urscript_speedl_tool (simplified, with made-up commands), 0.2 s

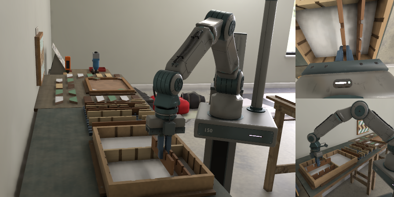R 69 423 912, 0 100 -4, 97 1 25, 8. Base. Camera 502, 1 26 96, 100 -5 0

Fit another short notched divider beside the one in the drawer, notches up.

speedl(in_tool([0.004, 0.001, 0.030, 0.01, 0.04, 0.00]), a=5)
rq_move(254)
set_base([0.000, 0.000, 0.00])
